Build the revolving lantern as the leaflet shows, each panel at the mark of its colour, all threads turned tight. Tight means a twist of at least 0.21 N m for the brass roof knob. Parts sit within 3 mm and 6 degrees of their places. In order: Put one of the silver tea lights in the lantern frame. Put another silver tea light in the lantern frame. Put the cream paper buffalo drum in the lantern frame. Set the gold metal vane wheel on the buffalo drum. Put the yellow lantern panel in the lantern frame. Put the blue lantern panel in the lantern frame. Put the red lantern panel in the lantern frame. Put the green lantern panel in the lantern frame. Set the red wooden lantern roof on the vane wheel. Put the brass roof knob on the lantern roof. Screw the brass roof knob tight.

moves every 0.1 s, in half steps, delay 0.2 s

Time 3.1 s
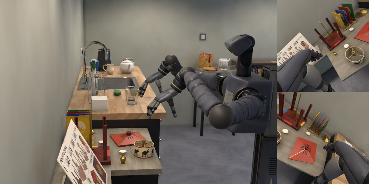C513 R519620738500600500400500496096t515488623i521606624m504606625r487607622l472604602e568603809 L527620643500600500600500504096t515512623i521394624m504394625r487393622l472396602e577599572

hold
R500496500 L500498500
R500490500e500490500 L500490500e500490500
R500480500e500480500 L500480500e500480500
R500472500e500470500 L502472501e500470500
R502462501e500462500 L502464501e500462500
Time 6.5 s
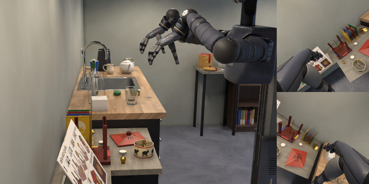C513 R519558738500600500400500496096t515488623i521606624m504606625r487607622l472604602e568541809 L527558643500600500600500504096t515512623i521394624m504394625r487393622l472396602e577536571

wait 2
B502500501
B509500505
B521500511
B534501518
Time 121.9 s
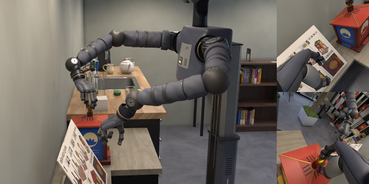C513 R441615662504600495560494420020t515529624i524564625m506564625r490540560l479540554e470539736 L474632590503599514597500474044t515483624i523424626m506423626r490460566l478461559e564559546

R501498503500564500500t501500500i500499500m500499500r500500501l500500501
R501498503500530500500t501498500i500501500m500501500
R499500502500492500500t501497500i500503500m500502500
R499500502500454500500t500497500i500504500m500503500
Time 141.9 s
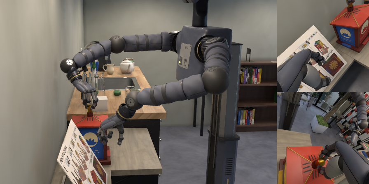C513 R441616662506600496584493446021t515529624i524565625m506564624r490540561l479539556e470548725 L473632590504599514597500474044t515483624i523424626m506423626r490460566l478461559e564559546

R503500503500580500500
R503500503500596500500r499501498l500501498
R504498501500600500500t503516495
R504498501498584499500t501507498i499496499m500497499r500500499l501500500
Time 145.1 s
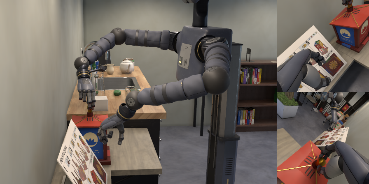C513 R442616662501600494524494403021t514529624i524565625m506566625r490540560l479539554e471537748 L474632591503599514597500474044t515483624i523424626m506423626r490460566l478461559e564559546

R498500499499484502500t501497500i500503500m500502500r500500501
R498500499500446500500t501496500i500504500m500504500
R497502501500418500500t501499500i500499500m500499500r500500504l500500504
R496502499500404500500i500497500m500496500r500500505l500500505e486554422
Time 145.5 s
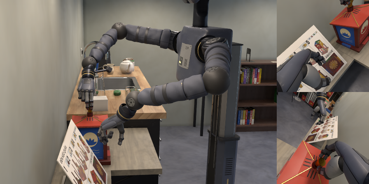C513 R442615662500600493505493400026t514527624i524567625m506568625r490540561l479539555e472533751 L474632590503599514597500474044t515483624i523424626m506423626r490460566l478461559e564559546

R497500497500402500500t500499500
R501498496500418500500t500502500i499500500m501500500
R503500499501440498500t501508499i499497500m500498499r500500498l501500499
R501498503500466500500t501517496i499494498m500495497r500500497l501500497
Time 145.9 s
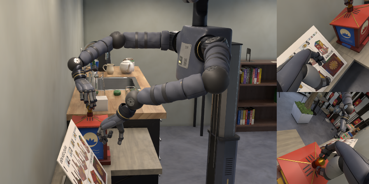C513 R441616662504600494565493424027t515525624i524567625m506567625r490540566l478539559e469545736 L473632590503599513597500474044t515483624i523424626m506423626r490460566l478461559e564558546

Rt501519495i499491498m499492497
R501500503502498501500m500494498r500500497l501500497
Rt502518495i499491498m500493498r500500497
R502498501502512501500m500492498l500500498
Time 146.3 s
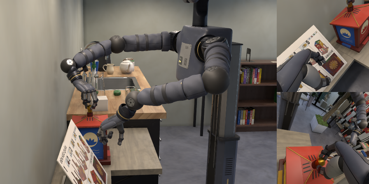C513 R441616662506600495584493446021t515529624i523566625m506565624r490540563l479539557e470548726 L474632590504599514597500474044t515483624i523424626m506423626r490460566l478461559e564558546

R502500501500530500500r500500497l500500498
R501500503500556500500l500500498
R503500503500582500500
R503500503500596500500r499501498l500501498e508454601 Le500502500
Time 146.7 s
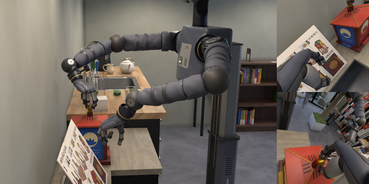C513 R441616662505600496578493438021t515529624i524565625m506564624r491540560l479539555e470547729 L474632590504599514597500474044t515483624i523424626m506423626r490460566l478461559e564558546

R503500503498598499500t502516495
R504500501498582499500t501507498i499496499m500497499r500500499l500500499
R504500501497560501500t500499500i500501500m500500499r501499501l500499501
R502500501500534500500t501498500i500502500m500501500
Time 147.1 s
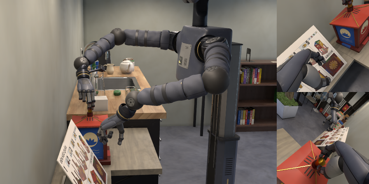C513 R441616662502600494524494403020t515529624i524565625m506565625r490540558l479540552e471538748 L474632590504599514597500474044t515483624i523424626m506423626r490460566l478461559e564559546

R500500500500514500500t501497500i500503500m500503500r500500501
Rt501496500i500504500m500503500
R499500502t500495500i500505500m500505500r500500502l501500502
Rl500500502
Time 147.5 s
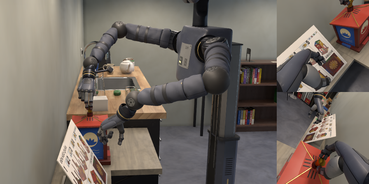C513 R442616662500600493495493400025t515527624i524567625m506567625r491540559l479539553e472530751 L474632590504599514597500474044t515483624i523424626m506423626r490460566l478461559e564559546

Rr499501504l500501504
R500498500500494500500r499501504l500500503
R501500498500480500500l500500504
R500502500500458500500r500500502l500500502
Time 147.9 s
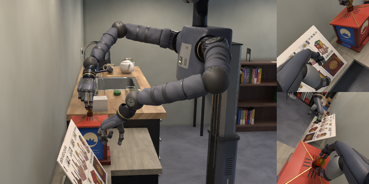C513 R442616662500600493495493400035t515522624i524572625m506572625r491540561l479539556e472530751 L474632590504599514597500474044t515483624i523424626m506423626r490460566l478461559e564559546

R497502501502430501500r500500502
R496500501502410501500t500505500i500494500m500495500
R497500497500402500500t501502500i500498500m500498500
R499500496498408499500t501506499i500497499m500498499r500500499
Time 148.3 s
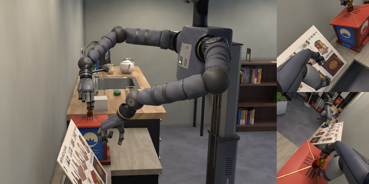C513 R442616663501600494526494404035t515522624i524572625m506572625r490540565l478539559e471539749 L474632590503599513597500474044t515483624i523424626m506423626r490460566l478461559e564559546

R503500497501430498500t501513497i499494498m500495498r500500497l501500498
R503498499502454501500t502519495i499491498m500491498
R501498503502476501500r500500497l501501497
Rt501516496i499492499r500500497
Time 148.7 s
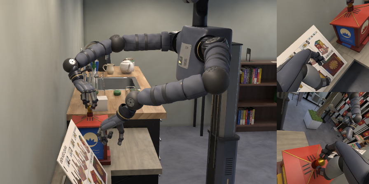C513 R441616662506600495578492438025t516528623i523567624m506568624r490540564l478540559e470548730 L474632590504599514597500474044t515483624i523424626m506423626r490460566l478461559e564559546

R504500501t501516495m500494498l500500498
R502500501500506500500t501517495i499491498m500493498r500500497l500500498
R502500501500522500500l500500498
R503500503502542501500r500501497l500501498
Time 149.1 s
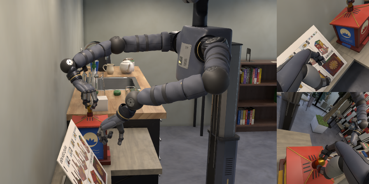C513 R441616662506600496584493446021t516530623i523566625m506565624r490540561l479540555e470549725 L473632590504599514597500474044t515483624i523424626m506423626r490460566l478461559e564559546

R503500503502570501500e497466589
R503500503500590500500r500501498l500501498
R503500503500598500500
R504500501497594501500t502512497i499495498m500495498
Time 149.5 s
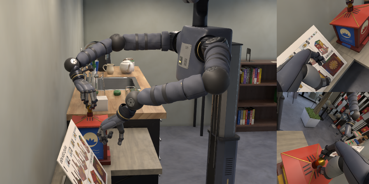C513 R441616662504600495564494423020t514530624i523565625m506565624r490541558l478541553e469545737 L474632590504599514597500474044t515483624i523424626m506423626r490460566l478461559e564559546

R504500501497572501500t501503500i500499500m500499500r500500501l500500501
R502500501498542499500t500499500i500501500m500501500
R500500500500502500500t501498500i500502500m500502500
R500500500502466501500t501497500i500504500m500503500
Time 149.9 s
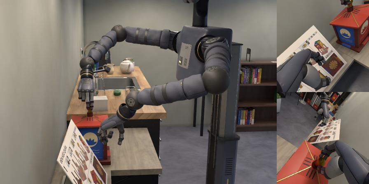C513 R442616662500600493505493400022t513529624i523566625m506566625r490541557l478542552e472534751 L474632590504599514597500474044t515483624i523424626m506423626r490460566l478461559e564559546

R497502501502432501500t501496500i500505500m500504500
R496502501500410500500t501499501i500497501m500496501r500499508l501498507
R497500497500402500500i500496500m500496500
R499498496500408500500t501500500i500495500m500495500
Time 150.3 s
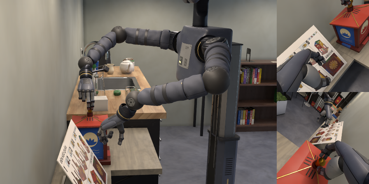C513 R441616662501600494525494403029t514526624i524570625m506569625r490541558l478541553e471539749 L474632590503599513597500474044t515483624i523424626m506423626r490460566l478461559e564559546

R503500499501428498500t501505499m500498499
R502500501501454498500t502513497i499494498m500496498r500500498l500500498
R501500504500478500500t502519495i499492498m500493497r500500497
R501498504t502519494i499492497m500493497l501500497
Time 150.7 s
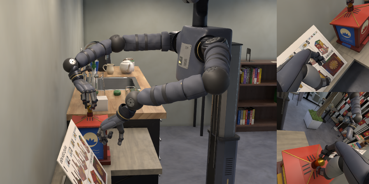C513 R441616662505600495578493438025t515526624i524566626m506565625r490540566l479539560e470548730 L474632590504599514597500474044t515483624i523424626m506423626r490460566l478461559e564559546

Rt501519494i499490497m500492497r500500497l501501497
R501498503502506501500r500500497
R503498503502520501500r500500497l500500498
R503498503500542500500r500500497l500500498
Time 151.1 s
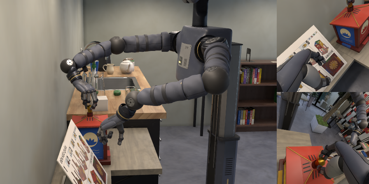C513 R441616662506600495584492446020t515529624i524565625m506564624r490540562l479540556e470549726 L473632590504599514597500474044t515483624i523424626m506423626r490460566l478461559e564559546

R503498503500570500500e497470589
R503498503500590500500t504518495r500501497l500501498
R503498503500598500500
R503498503498594499500t503512497i499494499m500494498r500500499l500500499
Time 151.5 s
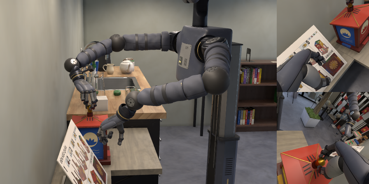C513 R441616662504600495564494424020t513529624i524565625m506564624r491540559l479540554e469546737 L474632590504599514597500474044t515483624i523424626m506423626r490460566l478461559e564559546

R504498501498574499500t500503500i500499500m500499500r500499501l500499501
R504498501498548499500t500499500i500501500m500501500
R504498501499524502500t500498500i500502500m500502500r500500501
Rt501497500i500504500m500503500
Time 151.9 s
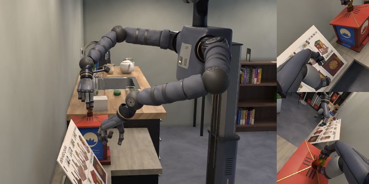C513 R441616662501600493506493400021t513529624i524565625m507565625r491540557l479540552e472535751 L474632590504599514597500474044t515483624i523424626m506423626r490460566l478461559e564559546

Rt501495500i500505500m500504500r500500501l500500501
R499500502t501495500m500505500r500500502l501499502
Rr499501504l501498503
Rt501498500r499501504
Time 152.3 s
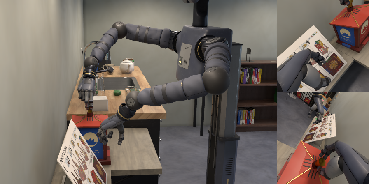C513 R442616662499600493495493400029t513525624i524569625m507569625r491540559l478540553e472531751 L474632590504599514597500474044t515483624i523424626m506423626r490460566l478461559e564559546

R500500500500486500500i500501500r500500504l500500502
R500500500500468500500r500499503l500500502
R498502499501440498500t501500500r500500502
R496502499501416498500t501503500i499497500m500498500r500500502l500501502
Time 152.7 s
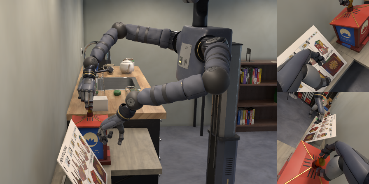C513 R442616662499600493499493400035t514521624i524572625m507572625r490541563l479538557e472532751 L474632590503599514597500474044t515483624i523424626m506423626r490460566l478461559e564559546

R496500499500404500500t500505500i499495500m500490500
R499500497500404500500i500495500
R501500496500420500500t500504500i500495500m500495500
R503500499500442500500t500504500i500501500m500502500
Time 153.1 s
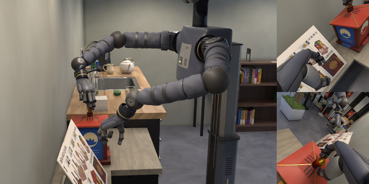C513 R441616662503600494552493415030t515524624i524569625m507569625r490540566l479539559e470545742 L474632591504599513597500474044t515483624i523424626m506423626r490460566l478461559e564559546

R503498503500468500500t500501500i500502500
Rt501506499i500497499m500496499r500500499
Rt501513496i499492498m499490497r500500497l500500498
Rt502517495i499490498m499489497l501500497
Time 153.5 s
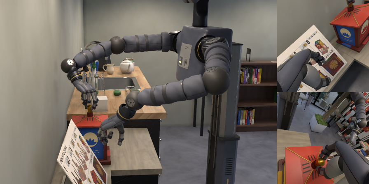C513 R441616662506600495583493445026t515526625i524568625m507567626r490540566l479539559e470549726 L474632590504599514597500474044t515483624i523424626m506423626r490460566l478461559e564559546

R500500500502514501500i499493498r500500497
R500500500502532501500t501512497i499495499m500492497r500500497l501501498
R499500502500560500500r500500497l500500498e498472576
R501500503500584500500r500500497l500500498
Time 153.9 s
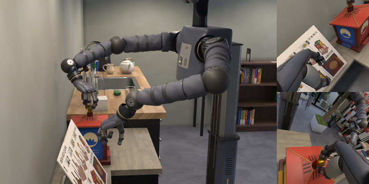C513 R441616662506600496582493443021t515528624i524564625m506564625r490540563l479539557e470549728 L474632590504599514597500474044t515483624i523424626m506423626r490460566l478461559e564559546

R501500503500596500500t501514496r500500497l500500498
R501500503498598499500t501513497
R501500503497580501500t501505499i500498500m500497499r500501500
R501500503497556501500t500499500i500501500m500501500r500500502l500500501
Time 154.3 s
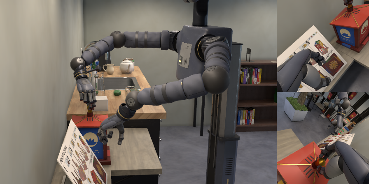C513 R442616662503600495539494408021t515528624i523564625m506564625r491540560l479540554e470542745 L474632590503599514597500474044t515483624i523424626m506423626r490460566l478461559e564558546

R499500502500518500500t501498500i500502500m500501500
R500500500500480500500t501497500i500503500m500502500
R498500499500444500500t500496500i500504500m500503500
R496502501500416500500t500503500i500498500m500497499r499500505l500499505
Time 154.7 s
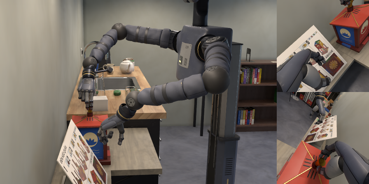C513 R442616662500600493500493400024t515527624i524566625m506567626r491540560l479540554e472533752 L474632590503599514597500474044t515483624i523424626m506423626r490460566l478461559e564558546

R496502499500404500500t500505500i500495500m500495499
R499500497500402500500i500495500m500497500
R503500499502420501500t500501500i500499500m500499500
R502500501502442501500t501508498i499496499m500497499r500501499l501500499
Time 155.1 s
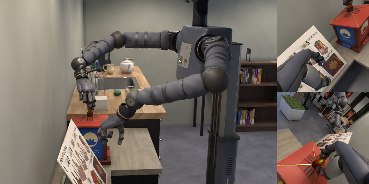C513 R441616662503600493551493414024t515527624i524567626m506566625r490540565l478539558e470545742 L474632591504599513597500474044t515483624i523424626m506423626r490460566l478461559e564558546

R501498503500468500500t501517495i499493498m500493497r500500497l501500497
Rt501520493i499491497m500491496
Rt500519494r500500497l501500497
Rt500519494i499490497m500491496r500500497
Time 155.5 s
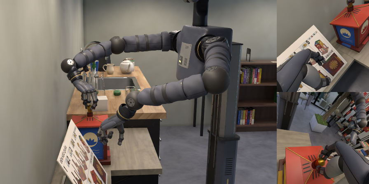C513 R441616662506600495583493445021t516528624i524565626m506564625r490540564l479539558e470549726 L474632590504599514597500474044t515483624i523424626m506423626r490460566l478461559e564558546

R504498501502514501500l501501498
R503498503502532501500r500500497l500500498
R501498503500558500500i498491498l500500498
R501498503498584499500e502468601 Le498500499
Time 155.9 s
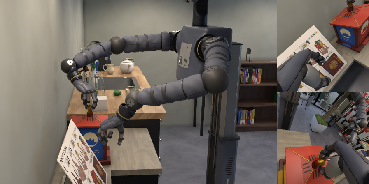C513 R441616662505600496582493443020t515529624i524564625m506564625r490540561l479539555e470549727 L474632590504599514597500474044t515483624i523424626m506423626r490460566l478461559e564558546

R503498503498596499500t503518495i498493498m499491497r500501498l500501498
R503498503500598500500t503516496i499493498m499492498
R502498501500580500500t502506499i500497499m500496499r500500499l501500500
R502498501497556501500t500499500i501500500m501500500r500499501l500499501
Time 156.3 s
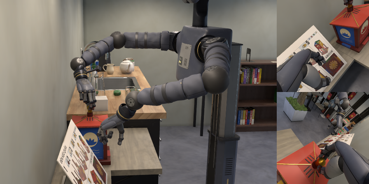C513 R441616662503600494539493408020t513529624i524564625m506565625r490540558l479540553e470543746 L474632590503599514597500474044t515483624i523424626m506423626r490460566l478461559e564558546

R502498501497532501500t500498500i500502500m501501499
R502500501500512500500t501497500i500503500m500503499
R500500500t501496500i499504500m500503499
Rt501495500i500506500m500506500r500500503l501500502
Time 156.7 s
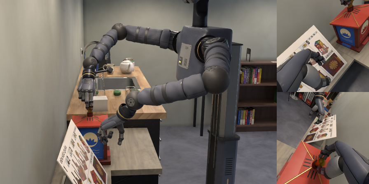C513 R442616662500600492496492400024t513527624i525566626m507567626r490539558l478539553e472532752 L474632590503599514597500474044t515483624i523424626m506423626r490460566l478461559e564558546

Rm500504501
Rt501498500i500503500l500501504
R500500500500494500500r500500502l500500503
R500500500500478500500r500500502l500500504
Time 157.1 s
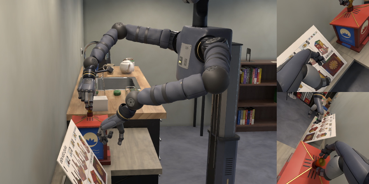C513 R442616662500600493495493400034t514522624i524572626m507572625r490539561l479539555e472532752 L474632590504599514597500474044t515483624i523424626m506423626r490460566l478461559e564558546

R497502501500454500500r500500502
R496502501500428500500r500500502
R498500499500410500500t500505500i500494500m500494500r500501503
R499500497500402500500
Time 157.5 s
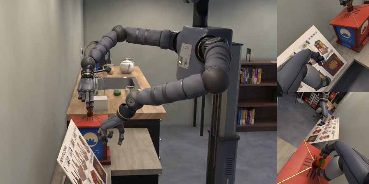C513 R442616662501600493512493401036t515522624i524572626m507573626r490539563l478539559e472538751 L474632590503599514597500474044t515483624i523424626m506423626r490460566l478461559e564558546

R499500496500410500500i500494500m500494500
R501500496500430500500t500504500i500494500m500494500
R502498501502456501500t500504500
R501498503502480501500t500501499i499498499m500498499
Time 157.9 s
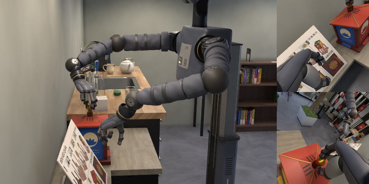C513 R441616662505600494571492430026t515526624i524567626m507567626r490540566l479539559e469548734 L474632590504599513597500474044t515483624i523424626m506423626r490460566l478461559e564558546

Rt500510497i499495498m499496497r500500498l500500499
Rt501516495i498492497m499493496r500500497l501500497
R501500503500506500500t502519494i499490497m499491496
R501498503500522500500r500500497l501501497
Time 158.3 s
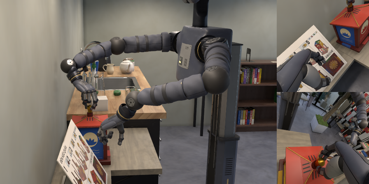C513 R441616662506600496584493446022t515527624i524565625m506564625r490540566l478539559e470550726 L474632590503599514597500474044t515483624i523424626m506423626r490460566l478461559e564558546

R501498503500544500500t502518495m500491497r500500497
R501498503500572500500i498490497r500500497l500500498e497472589
R503498503500592500500r500500497l500500498
R503498503500598500500
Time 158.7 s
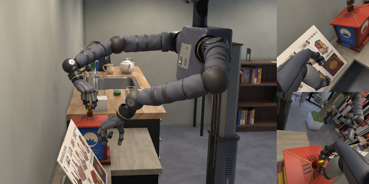C513 R441616662505600495574493433020t514529624i524564625m506563625r490540562l479540556e470549733 L474632590504599514597500474044t515483624i523424626m506423626r490460566l478461559e564558546

R503498503498590499500t502511497i499494498m500495498
R504498501497570501500t501502500i500499500m500499500r500500501l500500501
R504498501497540501500t501499500i500501500m500501500
R502498501500500500500t501497500i500503500m500502500
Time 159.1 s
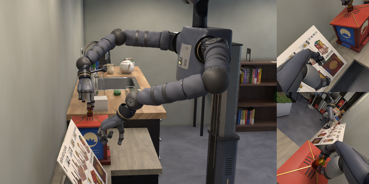C513 R441616662501600494516493401020t513529624i524564625m506564625r491540559l479540554e471539751 L474632590504599514597500474044t515483624i523424626m506423626r490460566l478461559e564559546

R500500500502460501500t501497500i500504500m500503500
R498502499500428500500t501495500i500506500m500506499r500500501l500500501
R496502501500410500500t501504500i499495500m500499499r499500506l500499505
R496500499500402500500i499495500m500499500
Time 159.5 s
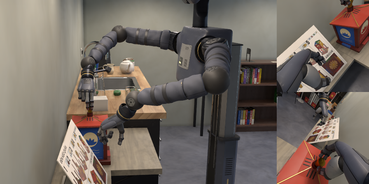C513 R442616662500600493512493401026t514526624i524567625m506567626r491540560l479540555e472538752 L474632590503599514597500474044t515483624i523424626m506423626r490460566l478461559e564559546

R499500496500408500500t501505500m500501500
R501500496501430498500t500503500i500500499
R502498501503456499500t500505499i500495499m500497499r500500499
R501498503502480501500t500513496i499492498m500492498r500500497l501500497
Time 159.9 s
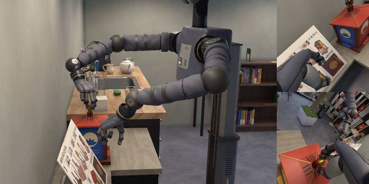C513 R441616662505600494571493430024t515528624i524567626m506568625r490540566l478539559e470549734 L474632590504599513597500474044t515483624i523424626m506423626r490460566l478461559e564559546

Rt501520494i498489497m500489497
Rt501514496i499492498m500495499r500500497
R502498501500506500500t501512497m500497499r500500497l501501497
R502500501500522500500
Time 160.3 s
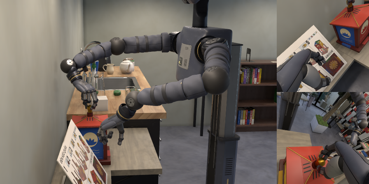C513 R441616662506600496584493446021t515529624i524565625m506565624r490540564l479539557e470550726 L474632590504599514597500474044t515483624i523424626m506423626r490460566l478461559e564559546

R502500501500544500500t502512497i499493498r500500497
R501500503500572500500r500501497l500500498e501468592
R501500503500592500500
R504500501500598500500t503514496m500496499r500501497l500500498
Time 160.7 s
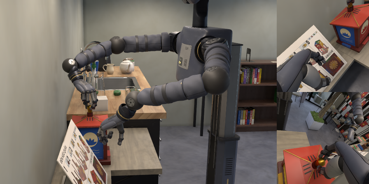C513 R441616662505600495574493433021t514529624i524564625m506565624r490540561l479540555e470549733 L474632590504599514597500474044t515483624i523424626m506423626r490460566l478461559e564559546

R504498501499590502500t502508498i499495499m500497499r500500499
R502498501497570501500t500501500i500499500m500499500r500500501l500500501
R502498501498544499500t500498500i500501500m500501500
R502500501500520500500t500497500i500502500m500502500
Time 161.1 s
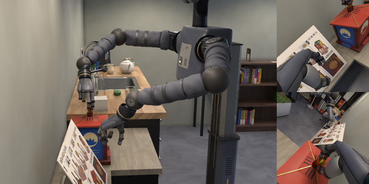C513 R441616662501600494515493401021t514529624i524565625m506566624r490541558l479540552e471538751 L474632590504599514597500474044t515483624i523424626m506423626r490460566l478461559e564558546

R500500500t501497500i500504500m500504500
Rt501495500i500506500m500505500r500500501l501500501
Rr500499504l500500502
Rl500500503
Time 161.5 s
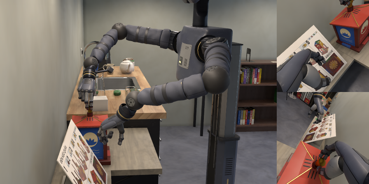C513 R442616662500600493495493400027t514526624i524567625m506568625r490541559l478540554e472532752 L474632590503599514597500474044t515483624i523424626m506423626r490460566l478461559e564558546

R500500500500494500500i499501500r500500504l500500503
R500500500500478500500r500501503
R500500500500456500500r500500502l500500502
R497502501502428501500r500500502
